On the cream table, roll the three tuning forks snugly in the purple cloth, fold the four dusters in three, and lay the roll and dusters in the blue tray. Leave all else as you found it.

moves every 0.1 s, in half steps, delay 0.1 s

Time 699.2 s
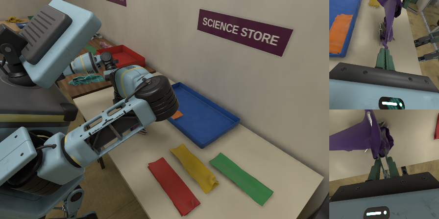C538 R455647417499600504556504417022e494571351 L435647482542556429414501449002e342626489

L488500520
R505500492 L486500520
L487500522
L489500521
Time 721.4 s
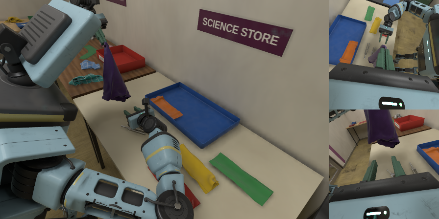C538 R460635418443524579581500559040e503624299 L433570453550565442424500435002e351589492

hold
hold
hold
hold
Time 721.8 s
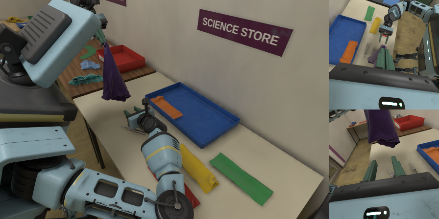C538 R460635418443524579581500559040e503624299 L433570453550565442424500435002e351589492

hold
hold
hold
hold
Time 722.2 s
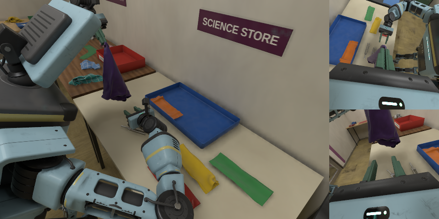C538 R460635418443524579581500559040e503624299 L433570453550565442424500435002e351589492

hold
hold
hold
hold
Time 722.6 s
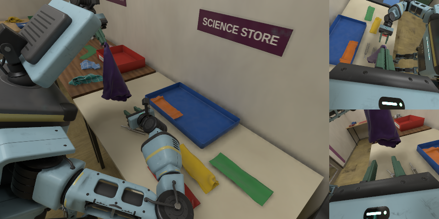C538 R460635418443524579581500559040e503624299 L433570453550565442424500435002e351589492

hold
hold
hold
hold
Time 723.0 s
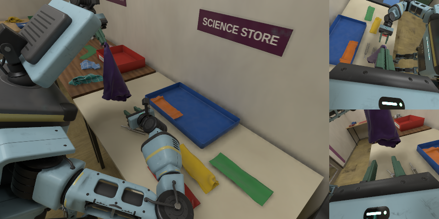C538 R460635418443524579581500559040e503624299 L433570453550565442424500435002e351589492

hold
hold
hold
hold
